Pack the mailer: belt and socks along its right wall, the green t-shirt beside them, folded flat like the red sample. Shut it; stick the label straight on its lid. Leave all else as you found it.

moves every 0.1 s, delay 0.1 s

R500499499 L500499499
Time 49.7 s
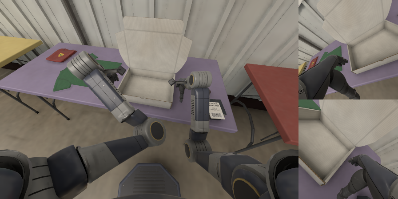C553 R547624359500600500499500600096t515488623i521606624m504606625r487607622l472604602e553626278 L455602348500600500501500400096t515512623i521394624m504394625r487393622l472396602e501594284

R504498499
R511495498500501500500
R520492498500503500500 L499500499
R527490498500504500500
R531488497500504500500
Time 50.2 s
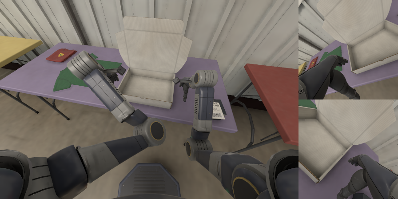C553 R553622359500600500502500600096t515488623i521606624m504606625r487607622l472604602e554625279 L455602348500600500501500400096t515512623i521394624m504394625r487393622l472396602e501593284

R533488496500503500500
R533488497500504500500
R532488497500504500500
R532488497500504499500
R532487497500504499500
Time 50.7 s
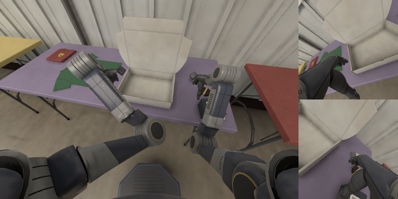C553 R571616358500600500509500600096t515488623i521606624m504606625r487607622l472604602e559623283 L455602348500600500501500400096t515512623i521394624m504394625r487393622l472396602e501594284

R532487497501504500500
R532488497501504500500
R532488497500504500500
R532488497500503500500
R527489497500503500500
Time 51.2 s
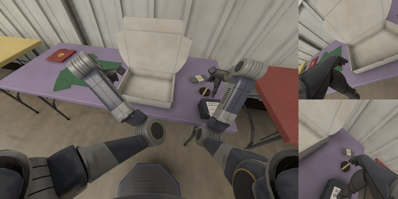C553 R590609357500600500516500599096t515488623i521606624m504606625r487607622l472604602e566618288 L454602348500600500501500400096t515512623i521394624m504394625r487393622l472396602e501594284

R520492498500503499500
R512495498
R504497499
hold
R499499499
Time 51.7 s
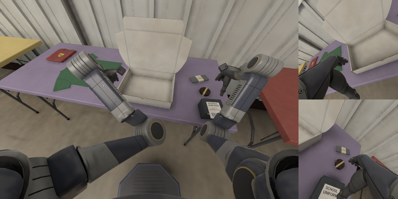C553 R598607356500600500519500598096t515488623i521606624m504606625r487607622l472604602e570615291 L454602348500600500501500400096t515512623i521394624m504394625r487393622l472396602e501594284

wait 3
R498498498
hold
hold
R499500500t500501500i500499500m500499500r500499500
R500503506500500499500t500504501i500498501r500496500l500497501
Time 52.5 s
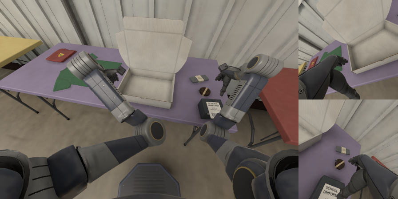C553 R598606356500600500519500598096t515488623i521606624m504606625r487607622l472604602e570615291 L454602348500600500501500400096t515512623i521394624m504394625r487393622l472396602e501594284

R501508512500500498500t500518504i500491503m500494501
R502514520499500496500t500502501i500498501m500497500l500498501
R504518526499500495500l501498501
R504519529499501495500
R504519529499501495500l500499501
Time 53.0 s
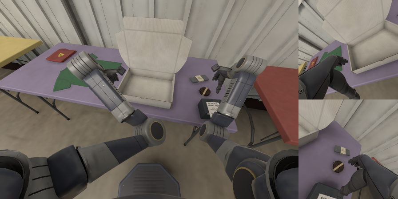C553 R599614367506600498520500598094t515493625i521602626m504602625r488603622l472601604e570615291 L454602348500600500501500400096t515512623i521394624m504394625r487393622l472396602e501594284

R504519528500500494500
R504520527500500494500
R504523524500500495500l500501499
R504525519500500496500
R503529513
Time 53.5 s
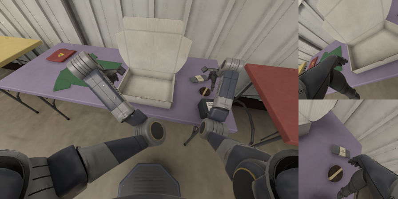C553 R602626381515599496520501598096t515492624i521602625m504603625r488603622l472600605e569613294 L454602348500600500501500400096t515512623i521394624m504394625r487393622l472396602e501594284

R503530508
R502526504
R501518501
R500510500
hold
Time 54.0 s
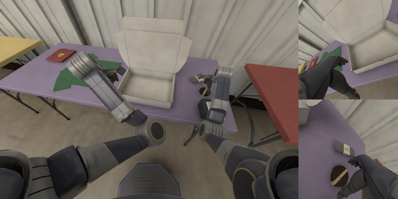C553 R604640385516599496520500598096t515492624i521602625m504603625r488603622l473598605e569614292 L454602348500600500501500400096t515512623i521394624m504394625r487393622l472396602e501594284

hold
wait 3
R499501499
R499503499500500499500
R499505499
R499505499
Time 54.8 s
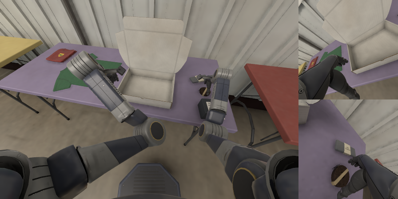C553 R604641385517599497520500598096t515492624i521602625m504603625r488603622l473598605e569615291 L454602348500600500501500400096t515512623i521394624m504394625r487393622l472396602e501594284

R499504499
R500504499
R500504499
R499505499
R499505499
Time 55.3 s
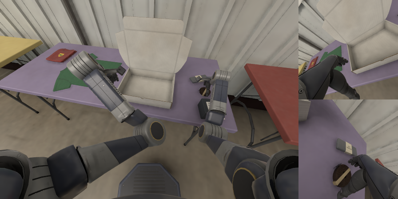C553 R604644385517598497520500598096t515492624i521602625m504603625r488603622l473598605e568615291 L454602348500600500501500400096t515512623i521394624m504394625r487393622l472396602e501594284

R499505499
R499504499
R499504499
R499504499
R500503499
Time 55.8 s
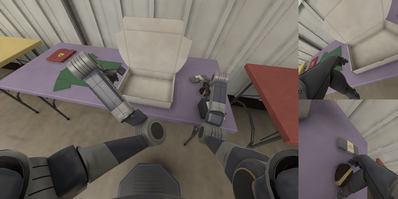C553 R604647385517598497520500598096t515492624i521602625m504603625r488603622l473598605e568616290 L454602348500600500501500400096t515512623i521394624m504394625r487393622l472396602e501594284

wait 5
R499498499
hold
hold
Rt500502500m500498500r500499500l499498501
Rt500510500i500492500m500490500r500490500l500490504
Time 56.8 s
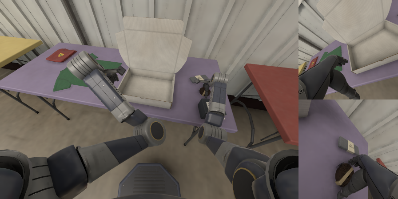C553 R604648385517598497520500598096t515492624i521602625m504603625r488603622l473598605e568616290 L454602348500600500501500400096t515512623i521394624m504394625r487393622l472396602e501594284

Rt500512500i500490500m500488500r500488500l500489504
Rt500511500i500490500m500488500r500488500l500494502
Rt500509500i500491499m500490500r500495500l499499500
Rt500503500i500501500m500501500r500497500l499505499
Rt500510501i500498501m500499500
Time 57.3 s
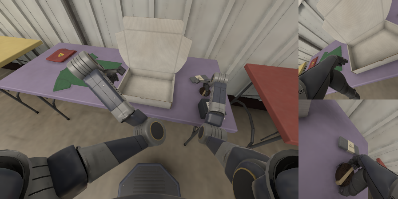C553 R604648385517598497520500598074t515502624i521592626m504591625r488589622l473585610e568616290 L454602348500600500501500400096t515512623i521394624m504394625r487393622l472396602e501594284

Rt500518500i500495501m500498500
Rt500519500i499490501m500495500
Rm500494500
Ri499489500m500493499r500499500
hold
hold
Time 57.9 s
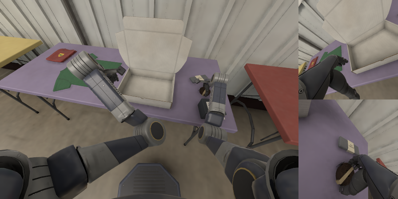C553 R604648385517598497520500598073t515505625i521593626m503592625r488588622l473588609e568616290 L454602348500600500501500400096t515512623i521394624m504394625r487393622l472396602e501594284

hold
R499491500
R498483500
R496474499
R495469498
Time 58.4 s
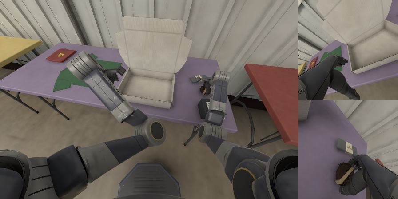C553 R604644385517598497520500598073t515505625i521593625m503592625r488588622l473588609e568616291 L454602348500600500501500400096t515512623i521394624m504394625r487393622l472396602e501594284

R492468498500499500500
R487472498
R481476497
R477479495
R473482494
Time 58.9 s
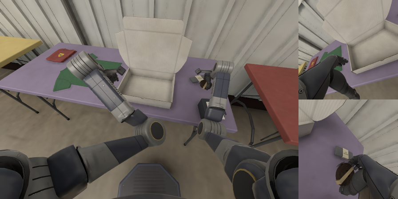C553 R597629384517598497519500598073t515505625i521593625m503592625r488588622l473588609e567613294 L454602348500600500501500400096t515512623i521394624m504394625r487393622l472396602e501594284

R470485494
R469487494
R469489493
R468492492
R468495492
